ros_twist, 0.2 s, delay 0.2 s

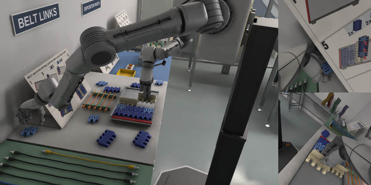R 361 39 94, -1 0 -100, -27 96 0, 1, tips 17 42 134, 26 59 135, 7 58 135, -11 47 60. L 740 493 57, 5 1 -100, -93 -37 -5, 60, tips 12 -13 134, 26 -89 135, 6 -90 135, -10 -44 71. Base. Camera -55 1087 729, 36 -80 -48, -90 -44 6

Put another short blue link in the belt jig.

right_twist: {linear: {x: -0.001, y: -0.001, z: -0.002}, angular: {x: 0.00, y: 0.00, z: 0.00}}
right_gripper: {position: 0.000}
right_thumb: {thumb_x: 0.000, thumb_y: 0.000, thumb_z: 0.000}
right_index: {index_x: 0.000, index_y: 0.000, index_z: 0.000}
right_middle: {middle_x: 0.000, middle_y: 0.000, middle_z: 0.000}
right_ring: {ring_x: 0.000, ring_y: 0.000, ring_z: 0.000}
left_twist: {linear: {x: 0.000, y: 0.000, z: 0.000}, angular: {x: 0.00, y: 0.00, z: 0.00}}
left_gripper: {position: 0.060}
left_thumb: {thumb_x: 0.000, thumb_y: 0.000, thumb_z: 0.000}
left_index: {index_x: 0.000, index_y: 0.000, index_z: 0.000}
left_middle: {middle_x: 0.000, middle_y: 0.000, middle_z: 0.000}
left_ring: {ring_x: 0.000, ring_y: 0.000, ring_z: 0.000}
cmd_vel: {linear: {x: 0.000, y: 0.000}, angular: {z: 0.00}}
